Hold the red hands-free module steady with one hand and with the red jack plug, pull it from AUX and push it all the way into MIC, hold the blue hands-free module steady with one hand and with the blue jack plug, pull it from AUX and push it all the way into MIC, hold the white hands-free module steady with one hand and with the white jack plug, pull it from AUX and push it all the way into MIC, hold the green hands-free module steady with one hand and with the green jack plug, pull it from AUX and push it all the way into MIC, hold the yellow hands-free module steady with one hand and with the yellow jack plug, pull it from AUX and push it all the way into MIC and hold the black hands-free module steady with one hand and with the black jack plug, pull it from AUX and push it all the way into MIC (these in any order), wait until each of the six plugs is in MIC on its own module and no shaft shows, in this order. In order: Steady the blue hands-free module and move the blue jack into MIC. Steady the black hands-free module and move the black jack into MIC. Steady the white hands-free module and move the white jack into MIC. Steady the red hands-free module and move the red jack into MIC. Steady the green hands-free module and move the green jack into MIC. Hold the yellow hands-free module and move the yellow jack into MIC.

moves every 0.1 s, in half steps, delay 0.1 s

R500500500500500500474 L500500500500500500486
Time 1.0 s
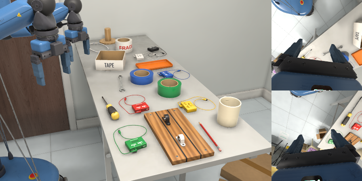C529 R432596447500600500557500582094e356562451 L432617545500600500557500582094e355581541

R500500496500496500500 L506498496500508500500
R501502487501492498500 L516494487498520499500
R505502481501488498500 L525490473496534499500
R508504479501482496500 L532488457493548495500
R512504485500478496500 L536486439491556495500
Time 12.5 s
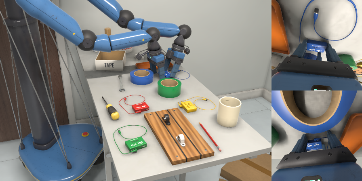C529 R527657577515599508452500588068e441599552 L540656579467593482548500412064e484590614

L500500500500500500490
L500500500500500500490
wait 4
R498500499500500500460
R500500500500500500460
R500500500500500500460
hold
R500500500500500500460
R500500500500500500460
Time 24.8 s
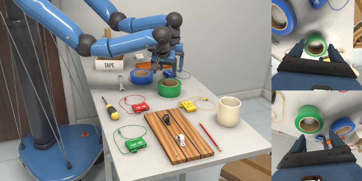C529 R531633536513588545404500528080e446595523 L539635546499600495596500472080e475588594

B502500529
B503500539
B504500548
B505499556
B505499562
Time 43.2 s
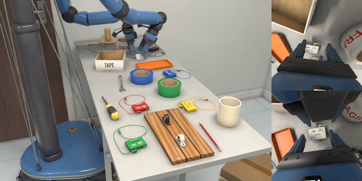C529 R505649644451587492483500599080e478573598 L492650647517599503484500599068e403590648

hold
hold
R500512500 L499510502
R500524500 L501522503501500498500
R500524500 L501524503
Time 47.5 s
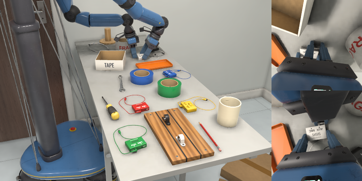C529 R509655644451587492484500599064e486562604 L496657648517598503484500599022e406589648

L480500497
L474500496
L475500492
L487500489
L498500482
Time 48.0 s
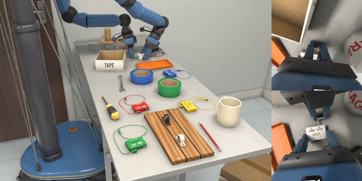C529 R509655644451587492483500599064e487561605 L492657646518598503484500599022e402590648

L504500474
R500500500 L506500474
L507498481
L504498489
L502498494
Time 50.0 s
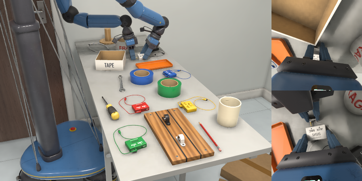C529 R509655644451587492484500599064e487561605 L494657641517598503484500599022e404590646

L508500501
hold
hold
hold
hold
L506500500
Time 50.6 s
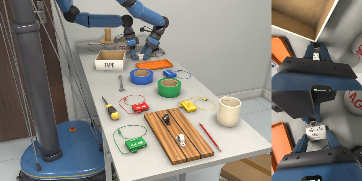C529 R509655644451587492483500599064e487561605 L495657641517598503484500599022e406589646

L512500502
L516498502
L516500502
L518500503
L518498503
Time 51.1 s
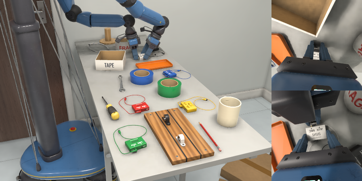C529 R510655645452587492483500599064e488560605 L498657641517599503484500599022e409588646

hold
hold
L498498499
L488498498
L488498498
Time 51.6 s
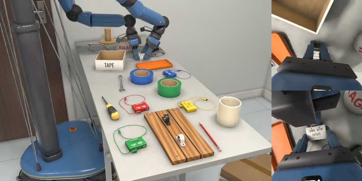C529 R510655645452587492483500599064e488560605 L498657642517599503484500599022e410588646

hold
L498500499
hold
L498500499500500500524
hold
hold
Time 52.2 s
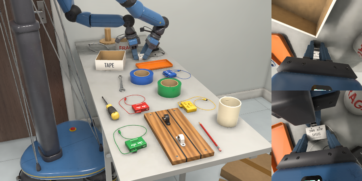C529 R509655644451587492484500599064e487560605 L497657641518598503484500599022e408589646

hold
hold
hold
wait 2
L499498502
L499494504
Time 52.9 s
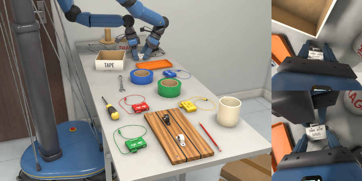C529 R509655644451587492484500599064e487560605 L497657641517598503484500599046e408589646

L497492503
L495484502
L494476504
L497474503
L497476501
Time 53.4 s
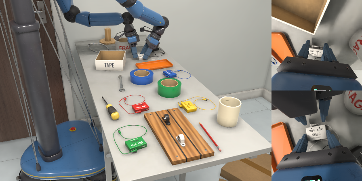C529 R509655644451587492484500599064e487560605 L496653642518598503484500599046e407589647

L499486502
hold
hold
hold
R500500500500500500516
hold
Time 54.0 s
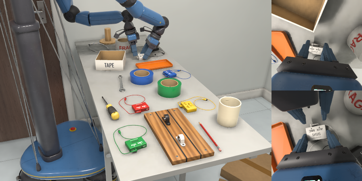C529 R509655644451587492484500599064e487560605 L496650643517598503484500599046e406589647

hold
hold
hold
hold
R500490500 L500488500
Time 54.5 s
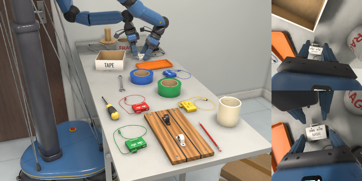C529 R509655644451587492484500599080e488560605 L496650643517598503484500599046e406589647

R500474500 L500472500
R498460499 L498460499
R498436499 L498436499
R501414498 L496414500
R511414500510500491500 L489414506
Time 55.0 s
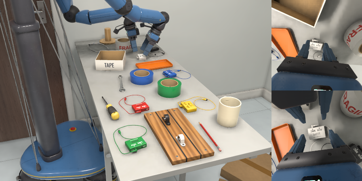C529 R509646645451587492484500599080e481570599 L496641643518598503484500599046e406589647

R522426500521500480500 L478424513499504502500
R515442499526488476500 L471440519497510503500
R504458501529466475500 L466458526495518502500
R490476505526450478500 L468476528493526502500
R478488507520442482500 L473490530491528501500
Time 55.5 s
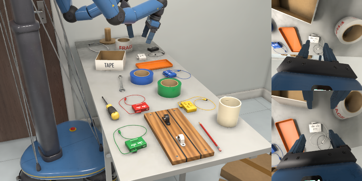C529 R513628645467594505471485595080e471580590 L490622647517599499492502600046e404590648

R473494509517438485500 L478496528492528499500
R471498508514438486500 L479500526493530497500
R469500507511438487500 L482500525493532495500
R467498509511438487500 L482500525494532493500
R467498509509436488500 L479500526493532491500
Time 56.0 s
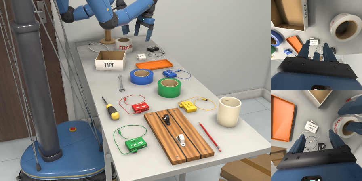C529 R506626647479598505422480560080e463585588 L484621654517598487520509597046e399591652

R467498509508436490500 L479500526493532491500
R467500509506438490500 L478500528494532489500
R467500509506436490500 L478500528494532487500
R467500507505436491500 L481500527495532485500
R467500507505436491500 L481502527496534483500
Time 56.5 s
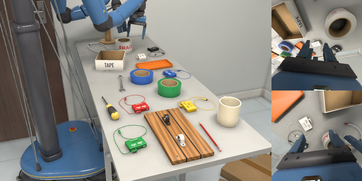C529 R496626649487599502401487502080e456587587 L478621662521594475550511586046e393593654

R466498510506436490500 L481506527496534481500
R463500513509438488500 L482508525497534480500
R459500516511448489500 L493520517498530482500
R455500517508462490500 L513534505501520487500
R462500515505478493500 L520538497501512492500
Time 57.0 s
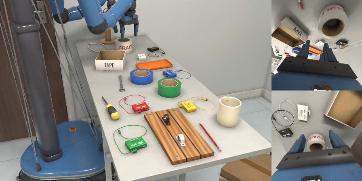C529 R486626652496600504415499447080e449590584 L474624668528589464576503565046e389593655

R477500508 L517536496
R492500505 L508526495
R497500503 L503512497
L500502500
hold
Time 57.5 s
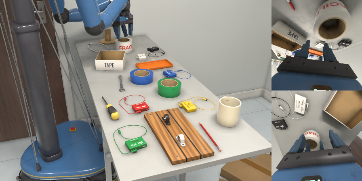C529 R481626655498600506421502439080e447590583 L477632667529588463579500561046e389593655

hold
B497499500
B489496499
R499498497 B477491496
B465486494
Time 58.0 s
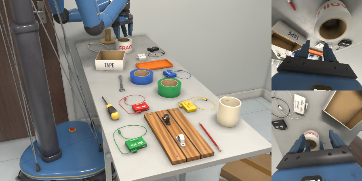C529 R480627654498600506421502439080e445590581 L476632666529588463579500561046e388593654

B455482492
B448480491
B444479490
B443478490
B445479490
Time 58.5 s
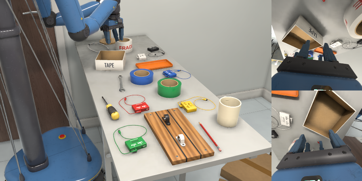C529 R465626628498600506419502442080e429590558 L462631641528588462581500559046e374593632

B449480491
B456483492
B464486494
B475490496
B487495498
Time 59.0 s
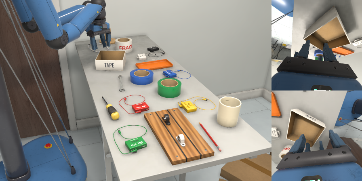C529 R449626603499600507417503444080e411590534 L447631616527588462583499556046e358593610

B497497498
B501492497
B502484496
B501476494
B500468491
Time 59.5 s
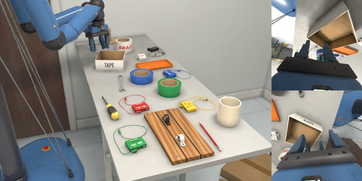C529 R450627598499600505416502445080e411590528 L448632611526588461583500555046e359593604

B500460488
B501454487
B501449486
B501446485
B501442483
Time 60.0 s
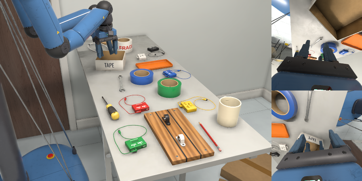C529 R463626573499600506414502449080e421590505 L461632586525588460586500552046e372593584

B501439482
B501438482
B501438482
B501438482
B501440483
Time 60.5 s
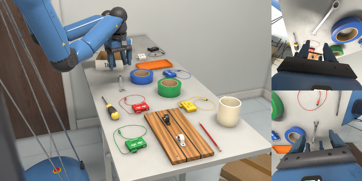C529 R481626536499600506411502455080e434590472 L480631549522588459589500546046e391593553

B501444484
B501448485
B501453487
B501458488
B501464490
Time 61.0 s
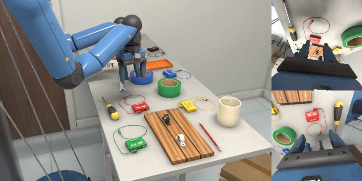C529 R495626501500600507408502460080e444590440 L495632515519588457592500540046e406593525

B501472492
B501480494
B500488496
hold
hold
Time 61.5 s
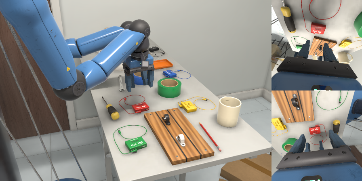C529 R501626485500600507407502463080e448590426 L501632498518589457593500538046e413593511

hold
hold
hold
R501504496500500500488 L501502496500500500534
R501520498 L501520498
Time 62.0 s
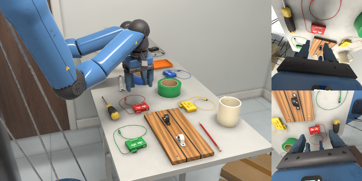C529 R500626486500600506407502463080e448590426 L501632499518588457593500538046e413593511

R500540500499500502500 L497542501
R497558501 L497560501
R500566500499500502500 L500566500
R501556498 L501556498
R501538498499500502500 L501538498
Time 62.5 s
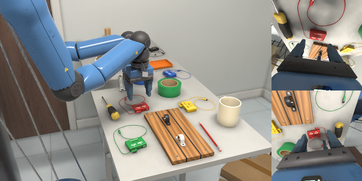C529 R501638486499600505407501463068e447591424 L501644499518588456593500538080e412593511

R499518497 L500518500
R498504499
hold
hold
hold
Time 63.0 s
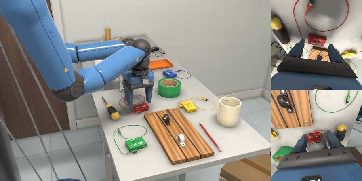C529 R500644485498600505407500463068e447591424 L501649499518588456593500538080e412593511

L501510498
L501520498
R500500500 L501524498
L500522500
L500516500
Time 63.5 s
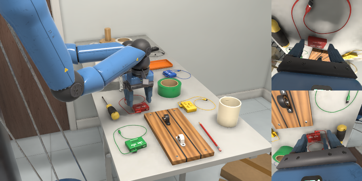C529 R501644485498600505407500463068e447591424 L501653498518588456593500538080e412593511

L500510500
hold
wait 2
L500500500500500500460
L500500500500500500460
L500498500500500500460
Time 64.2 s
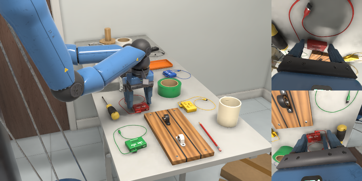C529 R501644485498600505407500463068e447591424 L501655498518588457593500538080e412593511

hold
L500500500500500500460
L500500500500500500490
L498500499500500500490
L498500499500500500490
hold
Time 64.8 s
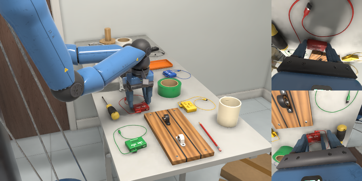C529 R501644485498600505407500463068e447591424 L501655498518588457593500538064e412593511

hold
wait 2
R498504506 L499500508
R497512514 L496500516
R493518523 L493500523
R492522527 L492500527
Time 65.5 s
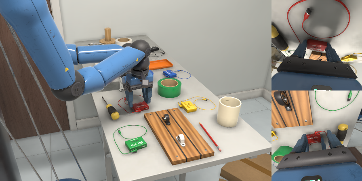C529 R500645487498600505407500463068e448591425 L500655500518588456593500538064e412593511

R492520527 L491500529
R492518525 L492500525
R495514519 L495500519
R498510512 L495500513
R498504506
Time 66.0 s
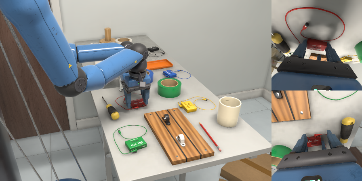C529 R498651494498600505407500463068e449589429 L498655507518588456593500538064e411593512

hold
hold
R500500500
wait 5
L501500498
hold
hold
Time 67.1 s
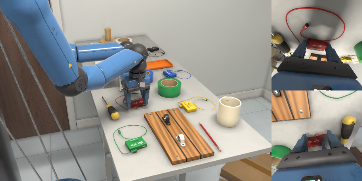C529 R498651494498600505407500463068e449589429 L498655507518588456593500538064e411594512

hold
R500512500
R500524500498500499500
R500526500
R497522501
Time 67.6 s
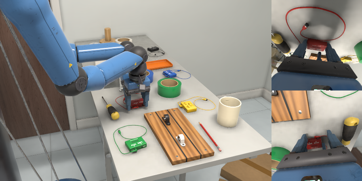C529 R498654494498600504407500463068e449589429 L498655507518588457593500538064e411594512

R498516499
R500510500
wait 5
R500500500500500500460
R500500500500500500460
R500500500500500500460
hold
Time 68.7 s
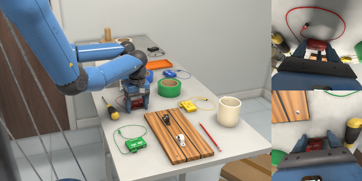C529 R498658494498600504407500463068e449589430 L498655507518588456593500538064e411594512

hold
R500500500501500498460
R500498500501500498460
R500498500500500500471 L498500499501502503500
hold
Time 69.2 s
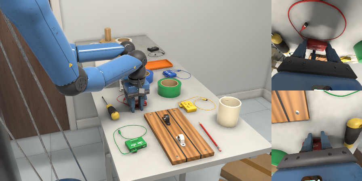C529 R498658494499600504407500463027e449589430 L498655507519588457592499538064e411594512

hold
L500500500500500500500
hold
R502500494
R504500489
R505500481
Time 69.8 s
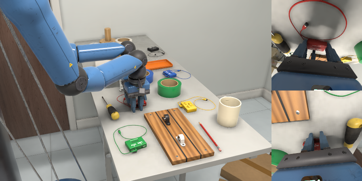C529 R498658494498600505407500463022e449589430 L498655507518588456593500537064e411593512

R507498477
R511498478
R514500491
R519500501
R524500509
